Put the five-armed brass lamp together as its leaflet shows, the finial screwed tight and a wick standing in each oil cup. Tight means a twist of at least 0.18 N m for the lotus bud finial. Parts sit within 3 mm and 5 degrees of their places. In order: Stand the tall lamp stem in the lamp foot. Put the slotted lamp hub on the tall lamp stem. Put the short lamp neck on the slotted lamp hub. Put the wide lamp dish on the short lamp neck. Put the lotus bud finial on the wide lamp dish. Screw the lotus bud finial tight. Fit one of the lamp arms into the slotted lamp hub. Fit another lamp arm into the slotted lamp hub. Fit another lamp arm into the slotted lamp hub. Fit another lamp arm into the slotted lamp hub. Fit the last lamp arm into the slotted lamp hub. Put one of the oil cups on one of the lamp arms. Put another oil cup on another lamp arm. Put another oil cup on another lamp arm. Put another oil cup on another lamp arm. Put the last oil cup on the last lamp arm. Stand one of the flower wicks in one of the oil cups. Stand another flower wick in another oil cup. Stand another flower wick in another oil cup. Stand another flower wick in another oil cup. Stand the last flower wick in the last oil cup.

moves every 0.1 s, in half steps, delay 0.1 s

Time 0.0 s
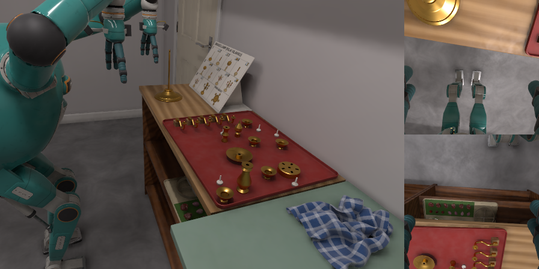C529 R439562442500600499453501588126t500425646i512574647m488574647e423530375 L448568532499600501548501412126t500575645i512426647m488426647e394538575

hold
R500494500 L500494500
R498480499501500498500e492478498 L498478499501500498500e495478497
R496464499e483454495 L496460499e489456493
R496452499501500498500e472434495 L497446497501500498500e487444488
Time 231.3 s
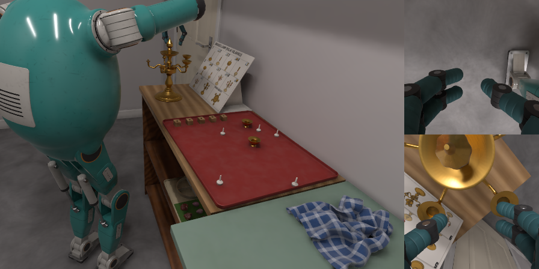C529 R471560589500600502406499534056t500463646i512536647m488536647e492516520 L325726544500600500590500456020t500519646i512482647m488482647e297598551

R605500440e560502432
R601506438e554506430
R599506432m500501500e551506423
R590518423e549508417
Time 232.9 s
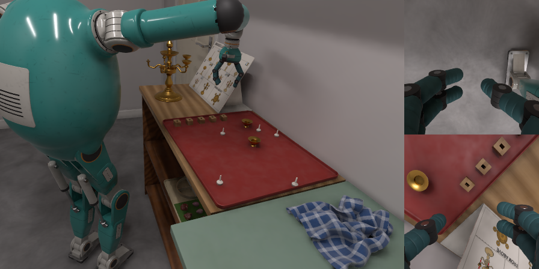C529 R533586511500600501407500536058t500462646i512537647m488537647e517516440 L325726544500600500590500456020t500519646i512482647m488482647e297598551

R548544400
R549544397498502501500
R549544397
R547544398499500498500
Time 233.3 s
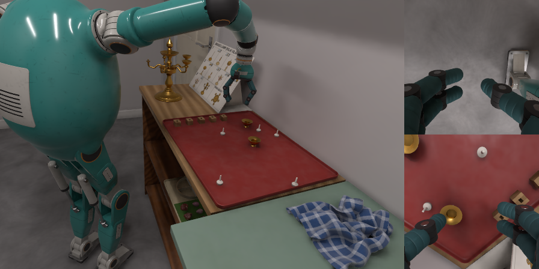C529 R543596488500600500407500536058t500462646i512537647m488537647e511510428 L325726544500600500590500456020t500519646i512482647m488482647e297598551

R548542400t500499500m500501500
R546542401499502498500
R543540409
R535530430
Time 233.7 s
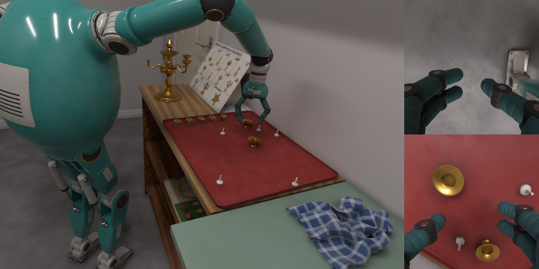C529 R553606466500600500407500537059t500461646i512537647m488537647e507507423 L325726544500600500590500456020t500519646i512482647m488482647e297598551

R523520453
R510510478
hold
R500500500
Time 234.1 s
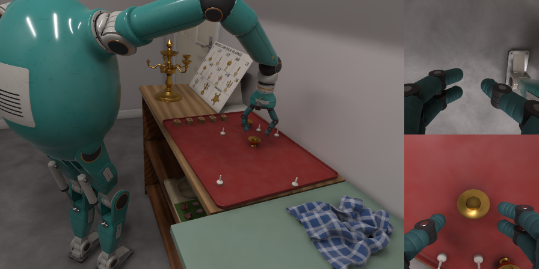C529 R558610457500600500407500537059t500461646i512537647m488538647e507507423 L325726544500600500590500456020t500519646i512482647m488482647e297598551

hold
R500502500
R497510499
R496522500
R496532500
R497538499
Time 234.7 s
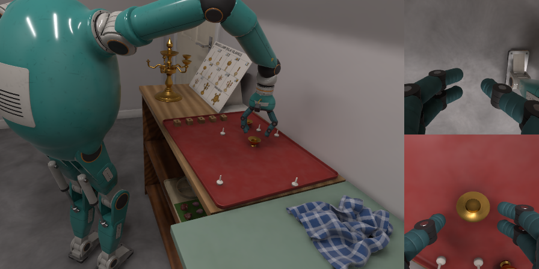C529 R557612457500600500407500537059t500461646i512537647m488538647e508508423 L325726544500600500590500456020t500519646i512482647m488482647e297598551

R500534500
R500524500
R500512500
R500504500
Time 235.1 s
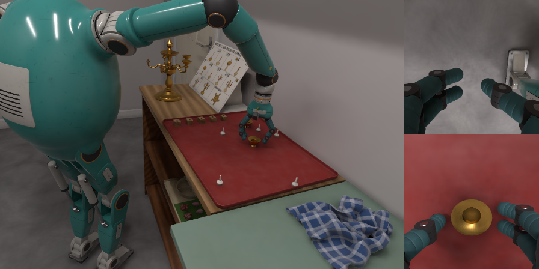C529 R557619457500600500407500537059t500461646i512537647m488538647e510511425 L325726544500600500590500456020t500519646i512482647m488482647e297598551

hold
Rt500504500i500496500m500496500
Rt500512500i500488500m500488500
Rt500512500i500488500m500488500
Rt500512500i500488500m500488500
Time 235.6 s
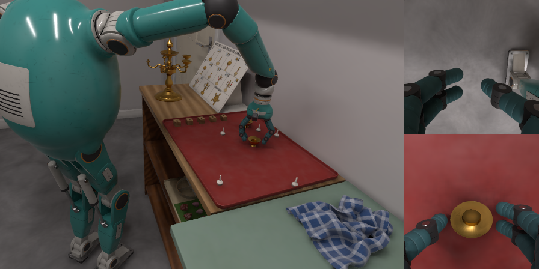C529 R557620457500600500407500537051t500465646i512533647m488534647e510511425 L325726544500600500590500456020t500519646i512482647m488482647e297598551

Rt500503499i500498499m500498499
Rt500506498i500496499m500497499
R500498500i500496498
R500486500t500508498i500493499m500494499
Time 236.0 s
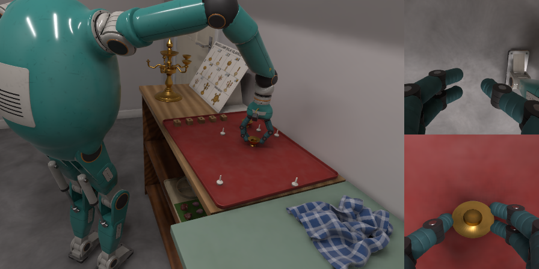C529 R557620457500600500407500537040t500471646i512528647m488528647e510511425 L325726544500600500590500456020t500519646i512482647m488482647e297598551

R500472500
R500468500
R500470500
R500482500
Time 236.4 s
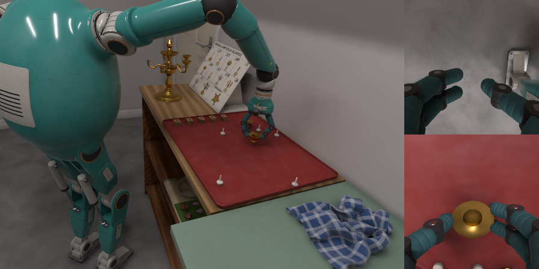C529 R557614457500600500407500537039t500471646i512528647m488528647e509509424 L325726544500600500590500456020t500519646i512482647m488482647e297598551

hold
hold
hold
R484492514500502500500
R465482531500504500500e490492487
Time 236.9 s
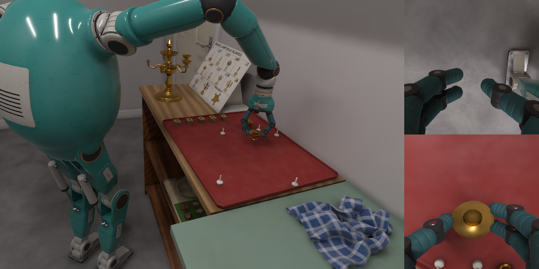C529 R557613457500600500407500537039t500471646i512528647m488528647e508508423 L325726544500600500590500456020t500519646i512482647m488482647e297598551

R446468550500506500500
R429460567501508502500
R417458574501508502500
R416456577500508500500
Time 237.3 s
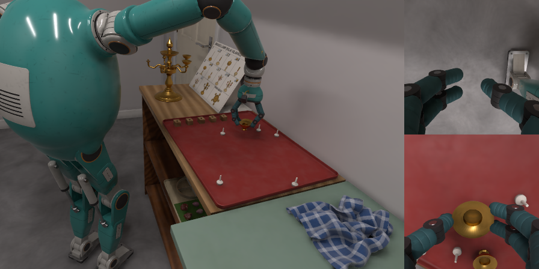C529 R545607467500600500409500541039t500471646i512528647m488528647e505505420 L325726544500600500590500456020t500519646i512482647m488482647e297598551

R416454577499510503500
R416454577499510503500
R414456577501510502500
R414456577501510502500
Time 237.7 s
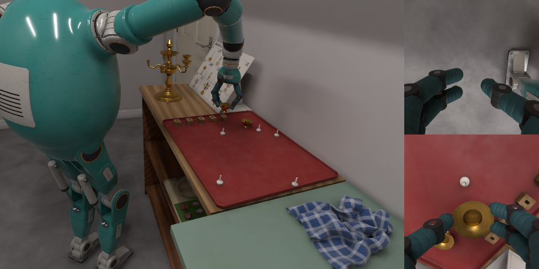C529 R527596484501600499412501547039t500471646i512528647m488527647e505504421 L325726544500600500590500456020t500519646i512482647m488482647e297598551

R414456577501510502500
R417456579501510502500
R417456579502510504500
R416456577500510504500
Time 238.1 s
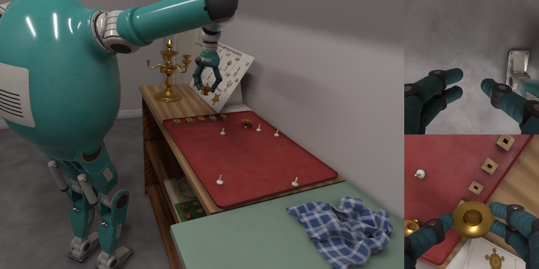C529 R508586502501600500416501554039t500471646i512528647m488527647e511509429 L325726544500600500590500456020t500519646i512482647m488482647e298598551

R415456575499510503500e534528596
R416454577501510502500
R414454577501508502500
R414456577499510503500
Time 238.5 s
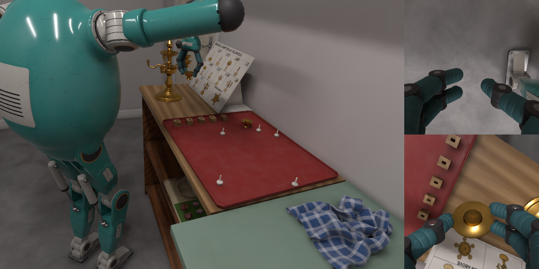C529 R489576519500600500420500560039t500471646i512528647m488528647e519516449 L325726544500600500590500456020t500519646i512482647m488482647e297598551

R415460579498510501500
R416464581500510500500
R417472585501510502500
R418478587501508502500e456490618
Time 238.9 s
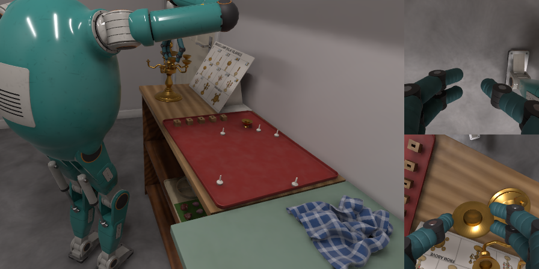C529 R470567536501600500424501565039t500471646i512528647m488528647e517518479 L325726544500600500590500456020t500519646i512482647m488482647e297598551

R417486589501508502500
R418490591501510502500
R424496591501510502500
R431498585502508499500
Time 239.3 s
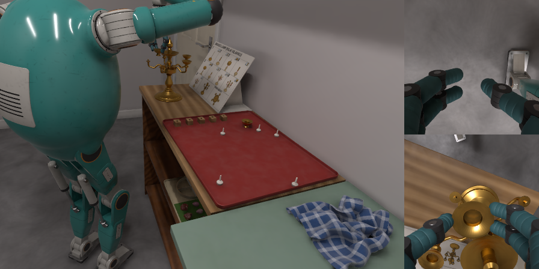C529 R452563556500600499429501571039t500471646i512528647m488527647e505517505 L325726544500600500590500456020t500519646i512482647m488482647e297598551

R446500566502506499500
R466500541503504501500
R485500520
hold
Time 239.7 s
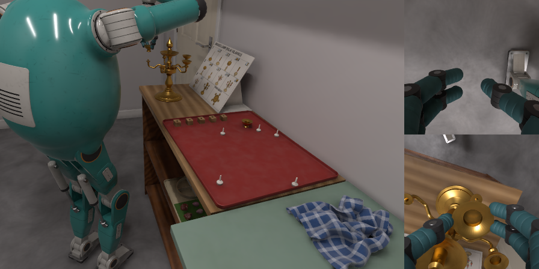C529 R440563571500600500433501574039t500471646i512527647m488527647e493517519 L325726544500600500590500456020t500519646i512482647m488482647e297598551

hold
hold
R500516500
R501532502
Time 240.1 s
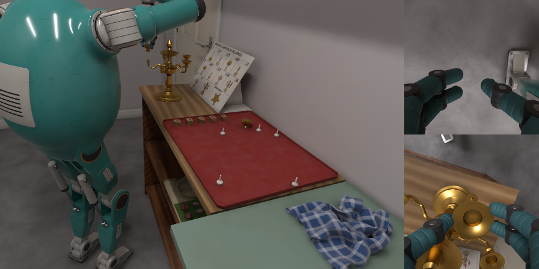C529 R439563571500600500433500574039t500471646i512527647m488527647e492517519 L325726544500600500590500456020t500519646i512482647m488482647e297598551

R501538502
R502534499
R502528499
R500522500
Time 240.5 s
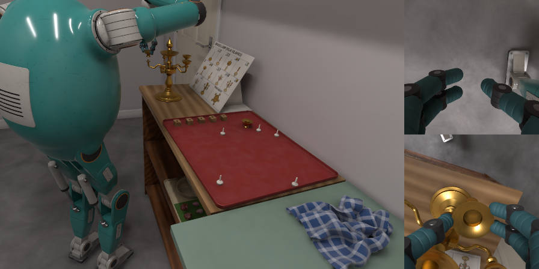C529 R439571572500600500433500574039t500471646i512527647m488527647e493521520 L325726544500600500590500456020t500519646i512482647m488482647e297598551

R500518500e500500500
R500512500e500498500
R500506500
hold
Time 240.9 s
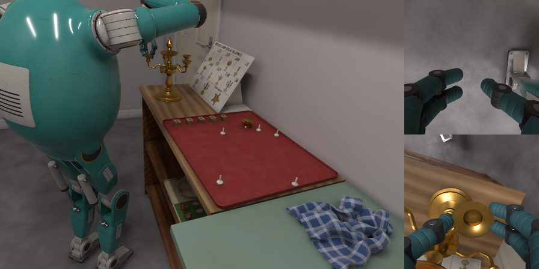C529 R439575572500600500433500574039t500471646i512527647m488528647e494522519 L325726544500600500590500456020t500519646i512482647m488482647e297598551

hold
Rt500505499i500495498m500496499
Rt500502500i500498500m500499500
Rt500499500i500501500m500501500
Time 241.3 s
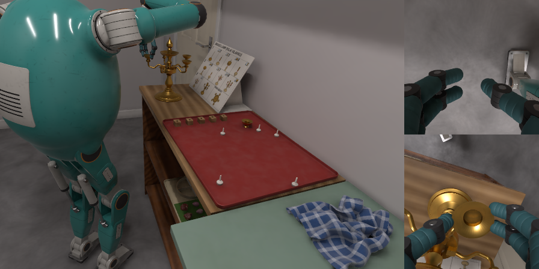C529 R439575571500600500433500574039t500472645i512527647m488528647e494522519 L325726544500600500590500456020t500519646i512482647m488482647e297598551

Rt500498500i500502500m500502500
Rt500497500i500503500m500503500
Rt500496500i500504500m500505500
Rt500494500i500507500m500507500
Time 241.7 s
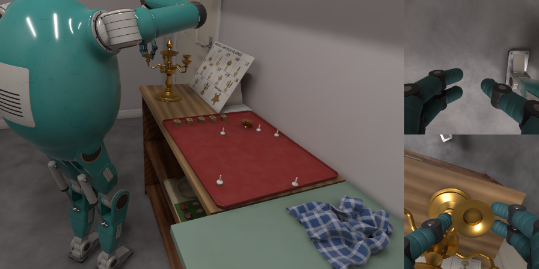C529 R439575571500600500433500574045t500469646i512530647m488530647e494523519 L325726544500600500590500456020t500519646i512482647m488482647e297598551

Rt500495500m500505500
hold
hold
R500496500
R500476500
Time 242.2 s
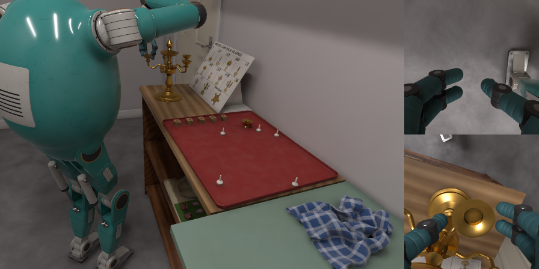C529 R439575571500600500433500574055t500464646i512536647m488535647e494523519 L325726544500600500590500456020t500519646i512482647m488482647e297598551

R504458494
R514460472499502498500
R527470447499506498500t500499500
R543486420500508500500
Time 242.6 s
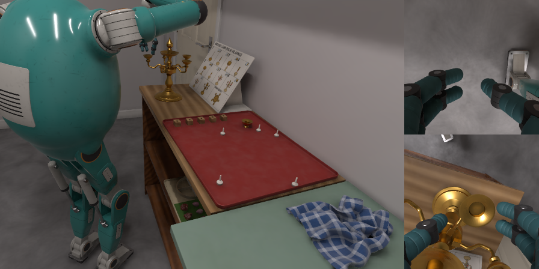C529 R441568569501600500433500575056t500464646i512536647m488536647e495519518 L325726544500600500590500456020t500519646i512482647m488482647e297598551

R557498401500508500500
R571508399498510501500
R581516405498512501500m500501500e563498387
R590528421497510499500
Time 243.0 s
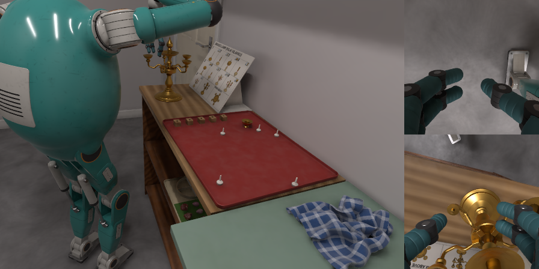C529 R453567549500600501439500579056t500463646i512536647m488536647e509518500 L325726544500600500590500456020t500519646i512482647m488482647e297598551

R597536433497510499500
R605540445500510500500
R607544450500510500500t500499500m500501500
R608546452499510498500
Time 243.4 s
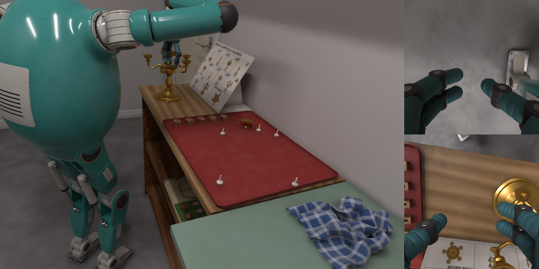C529 R474574534500600501445500584057t500463646i512536647m488536647e519520473 L325726544500600500590500456020t500519646i512482647m488482647e297598551

R607544455499510498500
R607544455499510498500
R608544452499510498500i500501500
R608544452499510498500
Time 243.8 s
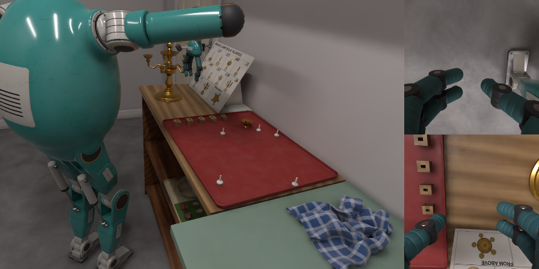C529 R498585523500600500452500588058t500462646i512536647m488537647e520519452 L325726544500600500590500456020t500519646i512482647m488482647e297598551

R608544452499510498500
R609546454502508499500
R609544454502508499500t500499500m500501500
R606544453499510498500
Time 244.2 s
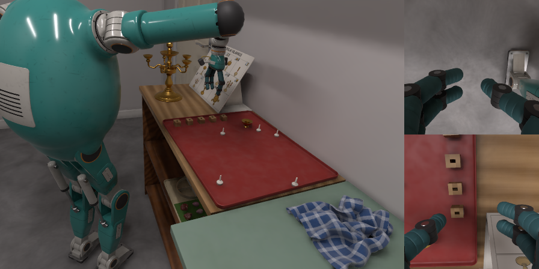C529 R522595513500600500458500591058t500462646i512537647m488537647e517518440 L325726544500600500590500456020t500519646i512482647m488482647e297598551

R606544453499510498500
R602544455499510498500
R595540458501510497500e504512509 Le500498500
R575530467501506497500
